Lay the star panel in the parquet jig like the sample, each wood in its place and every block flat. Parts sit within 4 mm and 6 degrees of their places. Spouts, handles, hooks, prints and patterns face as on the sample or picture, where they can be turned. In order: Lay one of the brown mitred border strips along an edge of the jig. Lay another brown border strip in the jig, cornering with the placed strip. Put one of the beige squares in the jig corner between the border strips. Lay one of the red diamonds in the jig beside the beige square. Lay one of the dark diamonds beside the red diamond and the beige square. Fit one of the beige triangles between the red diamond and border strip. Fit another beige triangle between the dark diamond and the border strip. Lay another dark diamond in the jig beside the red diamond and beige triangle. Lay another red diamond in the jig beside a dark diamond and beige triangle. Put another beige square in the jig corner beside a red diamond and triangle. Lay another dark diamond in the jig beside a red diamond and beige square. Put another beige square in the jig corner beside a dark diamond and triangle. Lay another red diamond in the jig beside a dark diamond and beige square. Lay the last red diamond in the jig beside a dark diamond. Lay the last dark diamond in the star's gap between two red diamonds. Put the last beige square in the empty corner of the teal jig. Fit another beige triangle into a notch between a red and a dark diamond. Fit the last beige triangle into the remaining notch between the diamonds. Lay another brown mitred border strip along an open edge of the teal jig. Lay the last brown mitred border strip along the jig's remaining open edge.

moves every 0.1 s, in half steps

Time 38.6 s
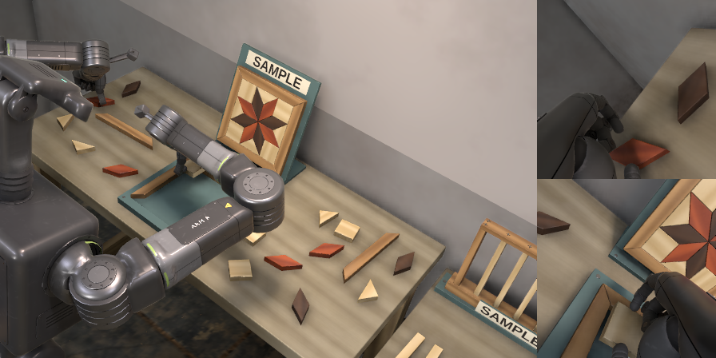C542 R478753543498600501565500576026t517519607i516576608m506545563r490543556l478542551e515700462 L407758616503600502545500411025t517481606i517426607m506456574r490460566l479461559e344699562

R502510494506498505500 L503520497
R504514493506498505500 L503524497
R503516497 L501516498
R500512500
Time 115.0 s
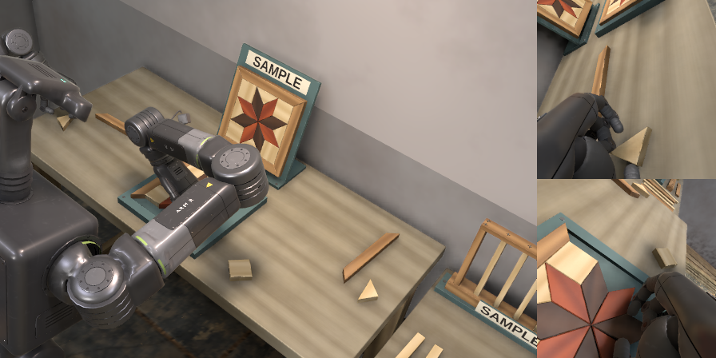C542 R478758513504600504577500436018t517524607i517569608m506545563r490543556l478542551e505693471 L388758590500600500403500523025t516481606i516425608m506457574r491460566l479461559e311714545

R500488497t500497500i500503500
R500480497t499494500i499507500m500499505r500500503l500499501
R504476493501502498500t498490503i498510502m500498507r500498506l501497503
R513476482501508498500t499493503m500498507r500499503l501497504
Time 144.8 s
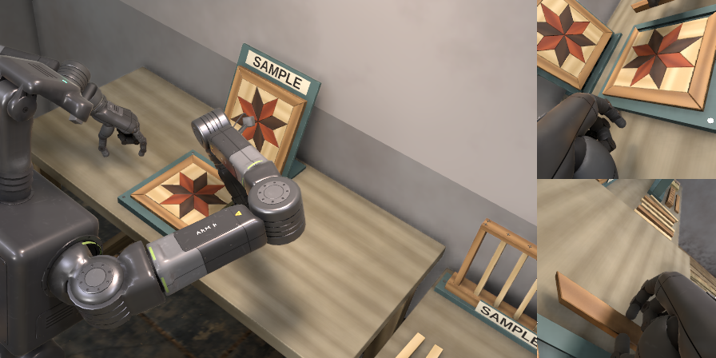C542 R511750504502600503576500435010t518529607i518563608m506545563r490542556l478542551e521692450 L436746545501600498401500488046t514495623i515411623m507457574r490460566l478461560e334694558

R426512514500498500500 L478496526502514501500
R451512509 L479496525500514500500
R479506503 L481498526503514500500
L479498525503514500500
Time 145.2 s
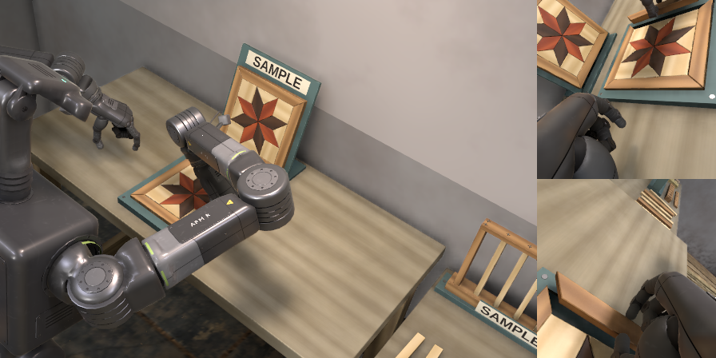C542 R500752507503600502576499435010t518529607i518563608m506545563r490542556l478542551e517692456 L431746550500600499400500498046t514495623i515411623m507457574r490460566l478461560e329697556

L479498525502514501500
L482498521500512500500
L486498517500510500500
L491498511
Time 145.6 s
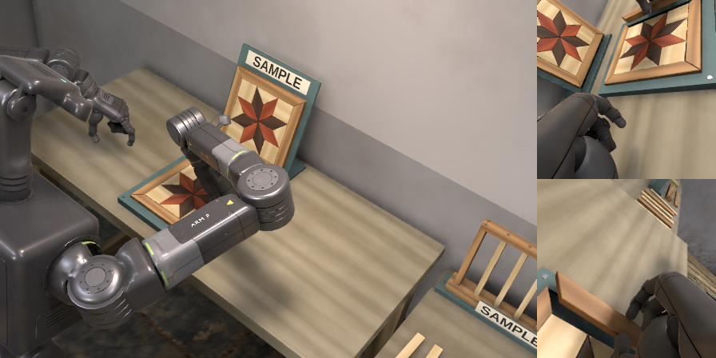C542 R500752507502600502576500435010t518529607i518563608m506545563r490542556l478542551e517692456 L428746555500600499400500507046t514495623i515411623m507457574r490460566l478461560e326699555

R500498497 L496496502502504501500
hold
hold
hold
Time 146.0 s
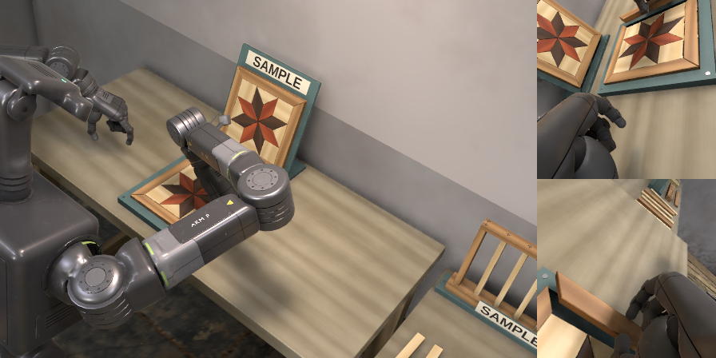C542 R500752507502600503576500435010t518529607i518563608m506545563r490542556l478542551e517692456 L427746556500600500400500508046t514495623i515411623m507457574r490460566l478461560e326699555

R500500497500498500500
R501508496504494498500
R502518494507490495500
R502520494507492495500 L501498498
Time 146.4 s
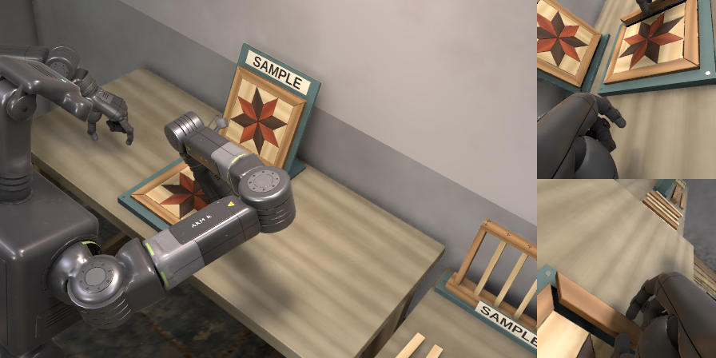C542 R500755507504600505579500439010t518529607i518563608m506545563r490542556l478542551e518693456 L427746556500600500400500508046t514495623i515411623m507457574r490460566l478461560e326699555

R500516497
R496508502
R492502506 L500498497
R491498505
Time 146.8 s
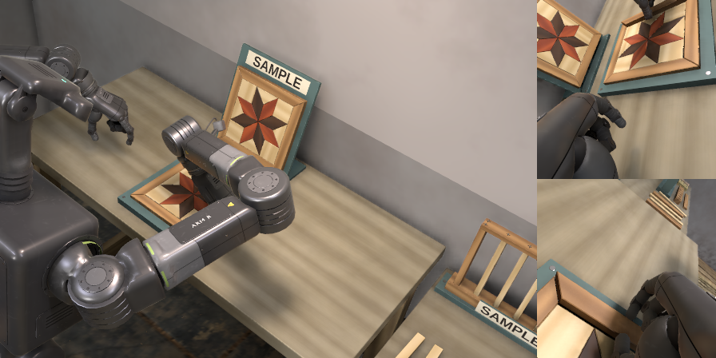C542 R499757508505600506579500439010t518529607i518563608m506545563r490542556l478542551e517694456 L427746556500600500400500508046t514495623i515411623m507457574r490460566l478461560e326699555

R493498502
R498500499
R500504497
R500506497
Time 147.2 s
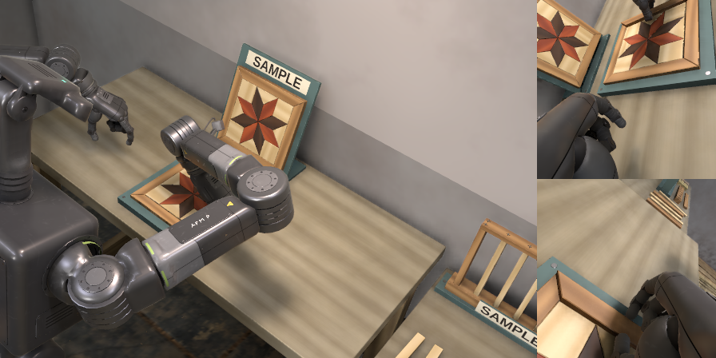C542 R499757508505600506579500439010t518529607i518563608m506545563r490542556l478542551e517694457 L427746556500600500400500508046t514495623i515411623m507457574r490460566l478461560e326699555

R500506497
hold
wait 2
Rt500503498i501495498
R500496497t499500500i500499500
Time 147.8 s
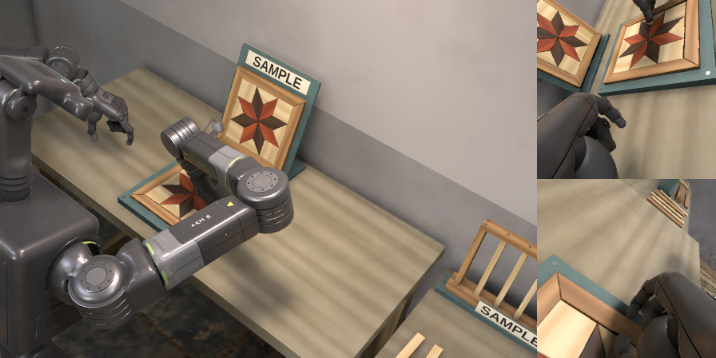C542 R499758508505600506579500439010t518529607i518563608m506545563r490542556l478542551e517695457 L427746556500600500400500508046t514495623i515411623m507457574r490460566l478461560e326699555

R500494497t500499500i500501500
R501492498t500498500i500502500
R501486498t500497500i500503500
R501478498t499492501i499508499m500499505r500500503l501498502
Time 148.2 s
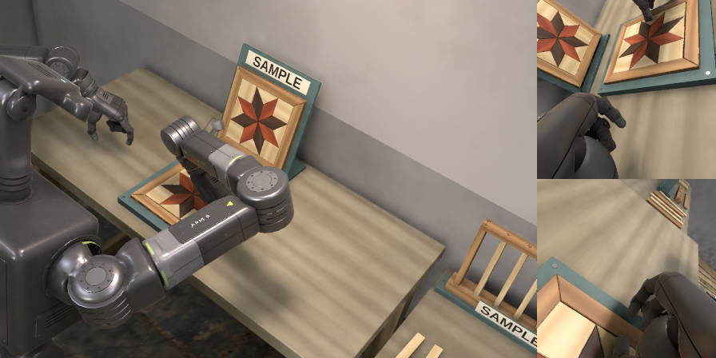C542 R499756508505600506579500439014t518526607i518566608m506545563r490542556l478542551e517694457 L427746556500600500400500508046t514495623i515411623m507457574r490460566l478461560e326699555

R502464494500496500500t498489501i498512499m500499506r500499504l500499503
R506450490500490500500t496485507i497516506m500500506r500498507l500499504
R513448485500480500500t497486513i498517515m500500506l500499502
R518458479499470502500t499490512i499509513m500500505r500500504l501498504
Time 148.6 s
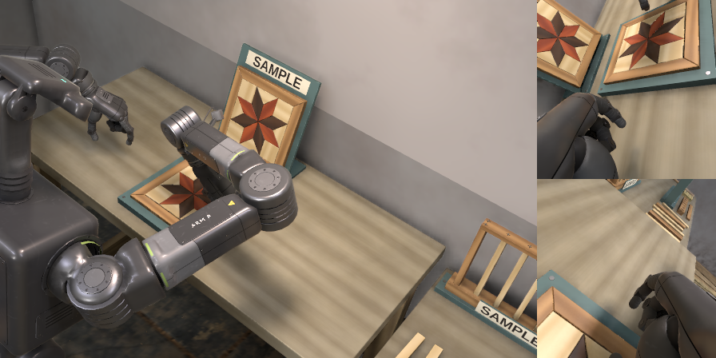C542 R500748506504600506585500447042t514509618i514587620m506544571r490540563l478540555e518690454 L427746556500600500400500508046t514495623i515411623m507457574r490460566l478461560e326699555

R522476477499464502500i500505507r500500502
R523488475497462500500m500500502r500500502l501499503
R523490475497462500500
R522480474497464500500t500499501i501500500l500500501
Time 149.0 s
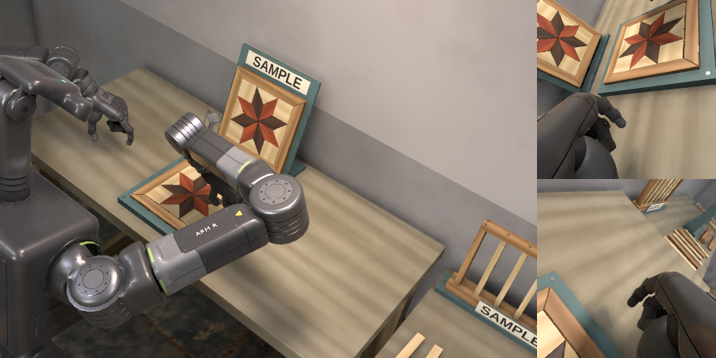C542 R505745502502600505595500470045t515506622i514589623m506544574r490540566l479539559e522687444 L427746556500600500400500508046t514495623i515411623m507457574r490460566l478461560e326699555

R521470475499466502500
R521466478499466502500t500499500
R521468478499466502500t499500500
R520470480498468499500
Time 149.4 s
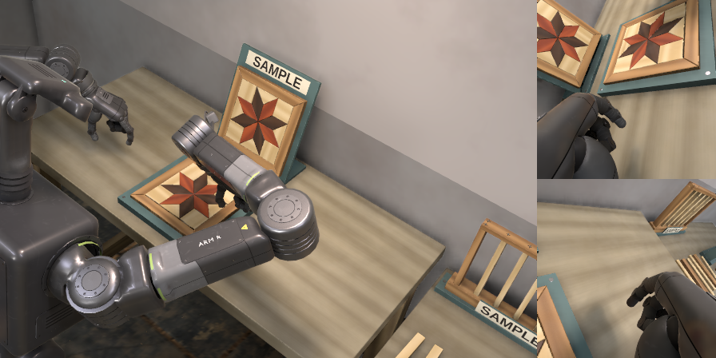C542 R509739498500600504600500493046t515505622i515589623m506544574r490540566l478539559e526685433 L427746556500600500400500508046t514495623i515411623m507457574r490460566l478461560e326699555

R517470480498470499500
R517470480498472499500t501499500
R515472482499472502500
R515474482499472502500t499500500
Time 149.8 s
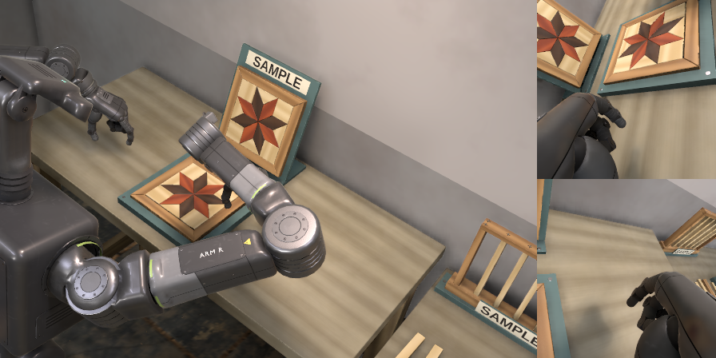C542 R512734494499600503599500513047t515505623i515589623m506544574r490540566l478539559e527684423 L427746556500600500400500508046t514495623i515411623m507457574r490460566l478461560e326699555

R515474482498472499500t499500500
R515472482498474499500
R515474482498474499500t501500500
R515474482500474500500
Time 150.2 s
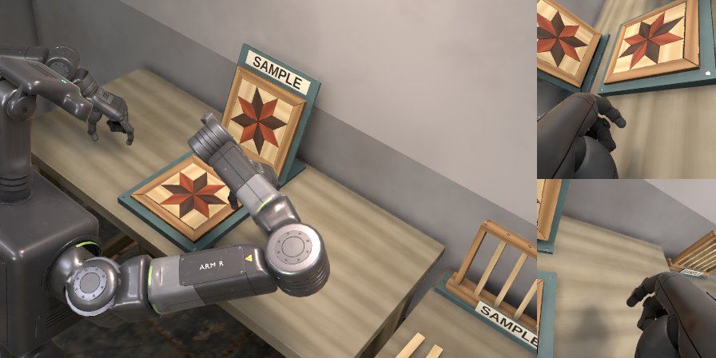C542 R515729491500600502595500531046t514505623i515589623m506544574r490540566l478539559e528685414 L427746556500600500400500508046t514495623i515411623m507457574r490460566l478461560e326699555

R515474482500472500500
R515472482498472499500
R515472482498472499500t499500500
R515472482498472499500
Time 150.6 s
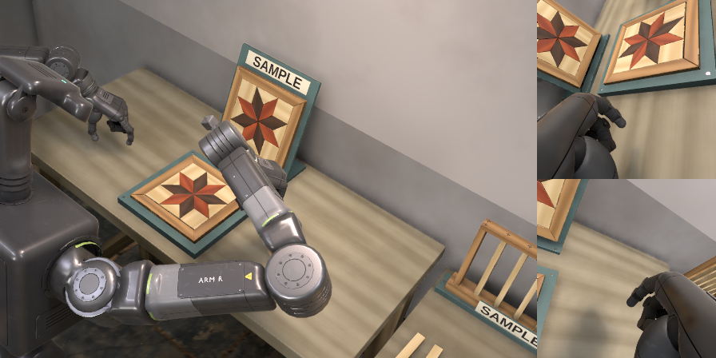C542 R518724488500600501588500548046t514505623i515589623m506544574r490540566l478539559e528686405 L427746556500600500400500508046t514495623i515411623m507457574r490460566l478461560e326699555

R516476484500476500500t500500499
R510482488500482500500t501500500
R506488492500488500500t500499500
R501492496
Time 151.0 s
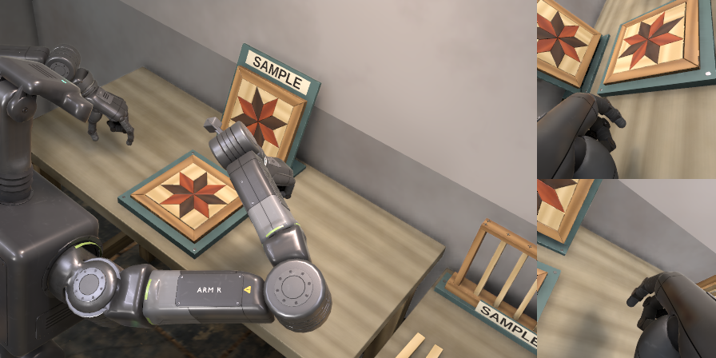C542 R520721486500600500581500558046t515505622i515589623m506544574r490540566l478539559e528688399 L427746556500600500400500508046t514495623i515411623m507457574r490460566l478461560e326699555

Rt499500500
hold
hold
hold
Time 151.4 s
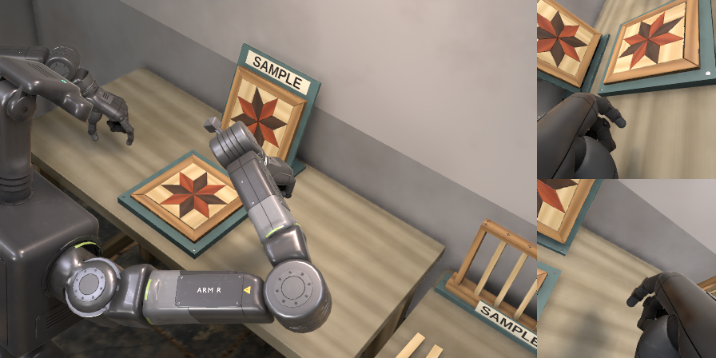C542 R520721486500600500581500558046t514505622i515589623m506544574r490540566l478539559e528688398 L427746556500600500400500508046t514495623i515411623m507457574r490460566l478461560e326699555

hold
hold
hold
hold
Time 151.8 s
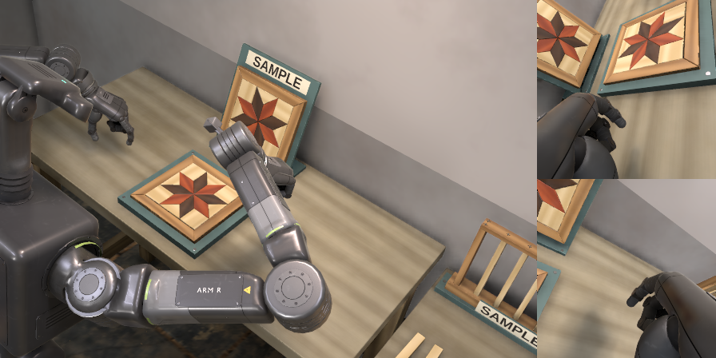C542 R520721486500600500581500558046t514505622i515589623m506544574r490540566l478539559e528688398 L427746556500600500400500508046t514495623i515411623m507457574r490460566l478461560e326699555

done
